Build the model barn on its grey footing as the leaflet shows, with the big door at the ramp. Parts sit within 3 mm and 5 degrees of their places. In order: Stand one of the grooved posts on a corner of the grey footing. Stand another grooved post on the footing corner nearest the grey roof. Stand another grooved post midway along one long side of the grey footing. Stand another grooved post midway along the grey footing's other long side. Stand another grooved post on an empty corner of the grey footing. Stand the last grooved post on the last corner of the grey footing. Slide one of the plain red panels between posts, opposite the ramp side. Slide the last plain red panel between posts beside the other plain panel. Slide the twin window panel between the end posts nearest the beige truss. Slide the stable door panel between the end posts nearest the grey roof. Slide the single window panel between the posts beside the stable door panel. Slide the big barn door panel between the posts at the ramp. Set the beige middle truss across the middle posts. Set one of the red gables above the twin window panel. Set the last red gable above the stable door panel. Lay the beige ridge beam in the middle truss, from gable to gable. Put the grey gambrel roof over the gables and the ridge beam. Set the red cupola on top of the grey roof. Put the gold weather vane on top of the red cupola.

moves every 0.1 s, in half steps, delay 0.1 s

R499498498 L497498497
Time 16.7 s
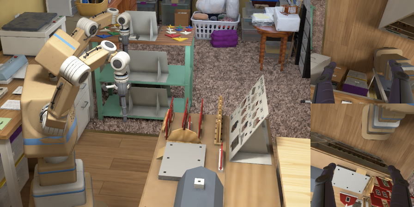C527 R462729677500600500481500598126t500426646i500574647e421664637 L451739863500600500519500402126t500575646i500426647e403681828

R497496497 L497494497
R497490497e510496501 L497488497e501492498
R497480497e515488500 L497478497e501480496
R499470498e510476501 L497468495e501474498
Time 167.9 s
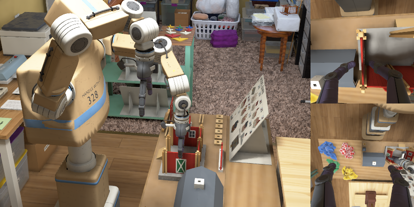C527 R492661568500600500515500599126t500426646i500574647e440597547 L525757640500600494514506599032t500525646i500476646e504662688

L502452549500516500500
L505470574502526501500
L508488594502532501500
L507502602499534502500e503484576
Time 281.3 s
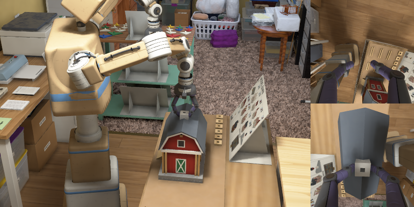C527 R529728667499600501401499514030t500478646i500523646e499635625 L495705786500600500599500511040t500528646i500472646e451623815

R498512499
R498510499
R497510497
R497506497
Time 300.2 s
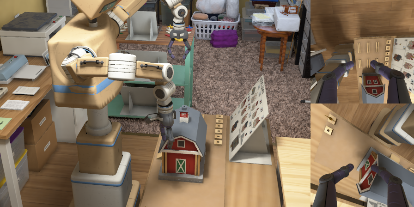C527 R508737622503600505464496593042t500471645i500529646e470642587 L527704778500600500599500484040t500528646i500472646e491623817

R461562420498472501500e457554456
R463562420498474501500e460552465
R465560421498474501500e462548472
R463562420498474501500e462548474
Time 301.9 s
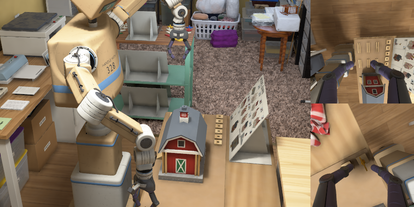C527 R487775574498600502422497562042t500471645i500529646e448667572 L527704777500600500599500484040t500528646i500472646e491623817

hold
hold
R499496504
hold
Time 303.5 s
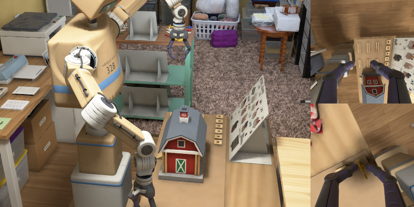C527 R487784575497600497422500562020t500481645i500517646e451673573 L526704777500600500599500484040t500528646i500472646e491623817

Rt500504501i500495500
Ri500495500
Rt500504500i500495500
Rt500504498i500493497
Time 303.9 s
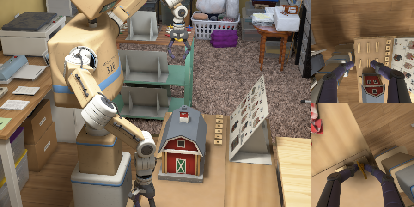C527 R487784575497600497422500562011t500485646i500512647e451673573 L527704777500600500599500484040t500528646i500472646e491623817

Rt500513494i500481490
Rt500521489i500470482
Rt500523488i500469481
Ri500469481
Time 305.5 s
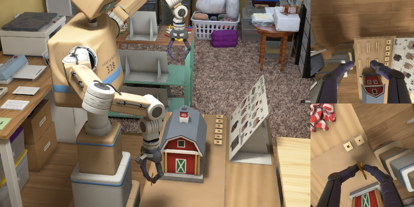C527 R495753592499600498422500562006t500487645i500510646e453659573 L527704777500600501599500484040t500528646i500472646e492622817

R535432585504500501500e559450540
R534434583e559442549
R534434583504500501500e555442554
R534434583e550446557
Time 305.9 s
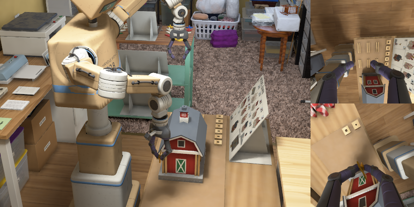C527 R503740610498600500422499562006t500487645i500510646e465649581 L527705777500600500599500484040t500528646i500472646e491623817

R534434581504500501500e544446561
R534434581e540452562
R534434581504500499500e536458563
R534434581e531454570
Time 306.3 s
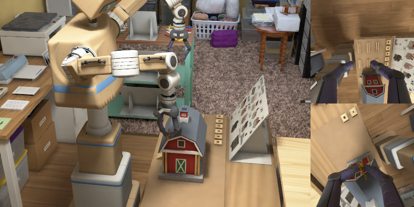C527 R511726628498600502422497562006t500487645i500510646e474637594 L527705778500600500599500484040t500528646i500472646e491623817

R533436579e525452576
R534436581502500499500e524460580
R534438583504500499500e524470580
R537454586
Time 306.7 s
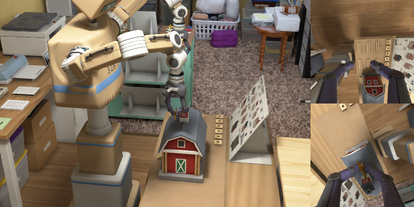C527 R520710648499600504422497562006t500487645i500510646e481625614 L527705778500600500599500484040t500528646i500472646e491622817

R537474586504498499500
R529492571
R519506549
R508510523
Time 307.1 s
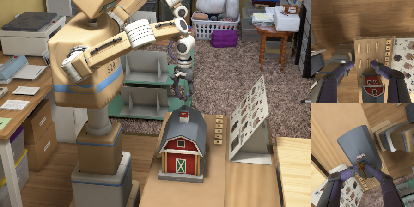C527 R527705664498600505421495561006t500487645i500510646e485625627 L527705778500600500599500484040t500528646i500472646e491622817

R501510504
R497506497
R497504497
hold
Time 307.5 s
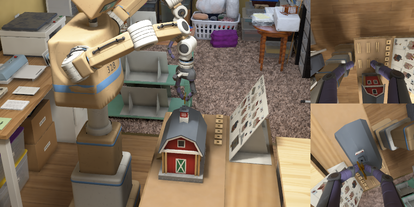C527 R529708667498600506421495561006t500487645i500510646e486627630 L527705778500600500599500484040t500528646i500472646e491622817

hold
hold
hold
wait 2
R495498496
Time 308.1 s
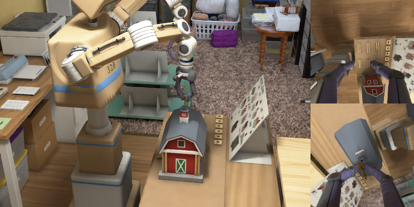C527 R529708668499600506421495561006t500487645i500510646e486627630 L527705778500600500599500484040t500528646i500472646e491622817

R493498494
hold
R495498494
hold
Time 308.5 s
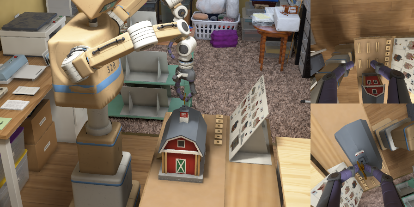C527 R528708667499600506421495561006t500487645i500510646e486627629 L527705778500600500599500484040t500528646i500472646e491622817

hold
R496502499501498498500
R494506498502496494500
R492508498
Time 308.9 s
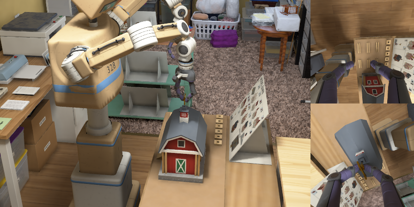C527 R528709667500600506420496560006t500487645i500510646e486627628 L527705778500600500599500484040t500528646i500472646e491622817

R494510498
R496510499
R498508499
R496504499
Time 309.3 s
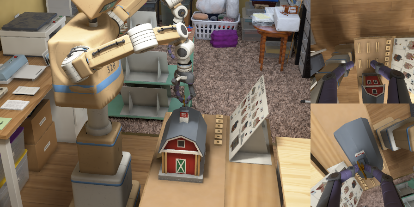C527 R528711667501600507420497560006t500487645i500510646e487628627 L527705778500600500599500484040t500528646i500472646e491622817

hold
R497498497
hold
R496500499
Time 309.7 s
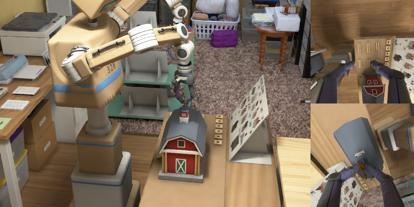C527 R528712667501600507420497560006t500487645i500510646e487629627 L527705778500600500599500484040t500528646i500472646e491622817

R496508499
R496514499
R496510499
hold
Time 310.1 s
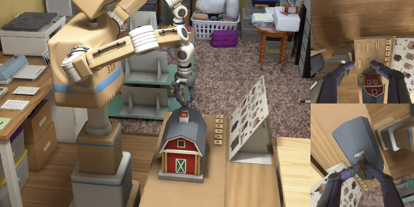C527 R528714667501600507420497560006t500488645i500510646e487630627 L527705778500600500599500484040t500528646i500472646e491622817

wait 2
Rt500511495i500483492
Rt500499500i500499500
Rt500498500i500502500
Rt500496500i500504500
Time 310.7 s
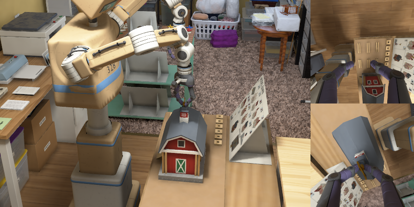C527 R528714667501600507420497560008t500486645i500511646e487630627 L527705778500600500599500484040t500528646i500472646e491622817

Rt500490500i500512500
Rt500479500i500523500
Rt500484500i500519500
Rt500492500i500511500
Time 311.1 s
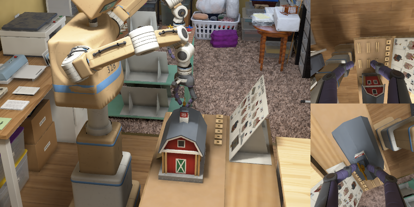C527 R528714667501600507420497560032t500474646i500522646e488630627 L527705778500600500599500484040t500528646i500472646e491622817

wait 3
R497498497
hold
hold
R495486496
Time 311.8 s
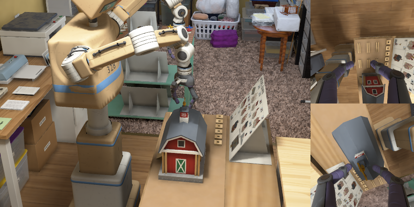C527 R528714667501600507420497560050t500466646i500533646e487630627 L527705778500600500599500484040t500528646i500472646e491622817

R493466494
R487454481
R473454463
R461464442498498499500
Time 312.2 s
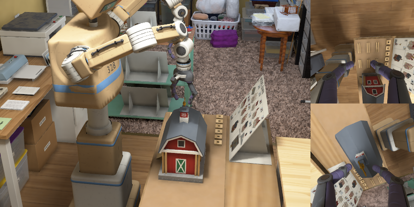C527 R526707664501600507420497560050t500466646i500533646e485627625 L527705778500600500599500484040t500528646i500472646e491622817

R451480427e461472442
R445490417498500501500e452472438
R443494417497500503500e454484436
R443494418497500503500
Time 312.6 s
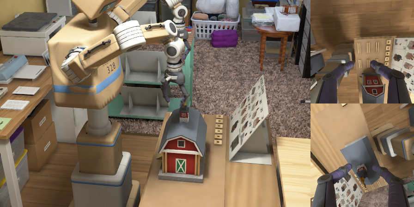C527 R516704648502600505420498559050t500466646i500533646e476621611 L526705778500600500599500484040t500528646i500472646e491623817

R445494417496500501500
R445496417496500501500
R443496417497500503500
R445494419497500503500e443504452
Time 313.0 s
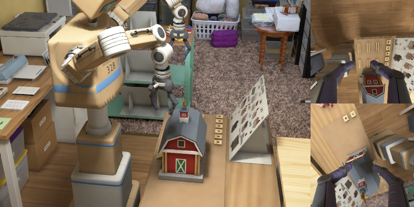C527 R503703628501600503420499559050t500466646i500533646e461621592 L527705778500600500599500484040t500528646i500472646e491623817

R447494420495500503500e438494463
R452496429e445498469
R465496450
R478496468
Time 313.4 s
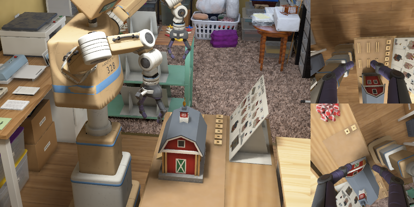C527 R493703613500600501420499559050t500466646i500533646e448622584 L526704777500600500599500484040t500528646i500472646e491623817

R489496488
hold
hold
R498498501498500499500
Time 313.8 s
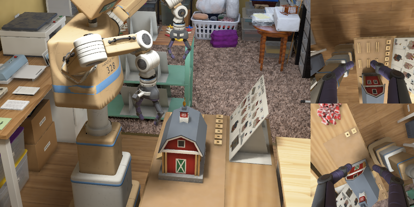C527 R492702611500600501420499559050t500466646i500533646e447622583 L527705777500600500599500484040t500528646i500472646e491623817

hold
hold
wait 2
R499496504
hold
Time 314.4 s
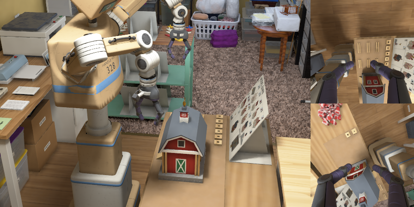C527 R492702611500600500420500559050t500466646i500533646e447622583 L527704777500600500599500484040t500528646i500472646e491623817

hold
R498498501
hold
hold
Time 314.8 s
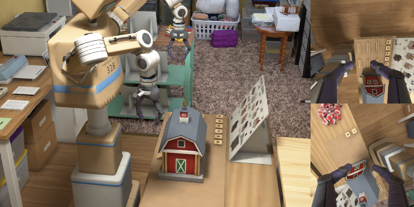C527 R492702612500600500420500559050t500466646i500533646e447622583 L527704777500600500599500484040t500528646i500472646e491623817

hold
hold
hold
hold
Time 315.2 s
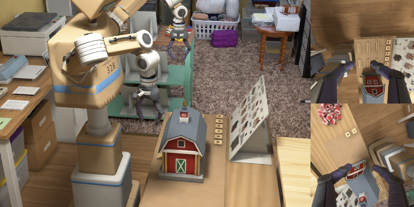C527 R492702612500600500420500559050t500466646i500533646e447622583 L527704777500600500599500484040t500528646i500472646e491623817

hold
hold
hold
hold
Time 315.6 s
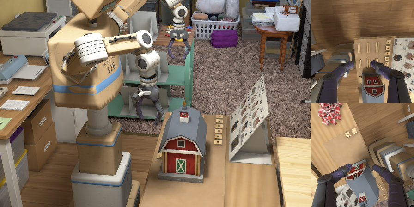C527 R492702612500600500420500559050t500466646i500533646e447622583 L527704777500600500599500484040t500528646i500472646e491623817

done
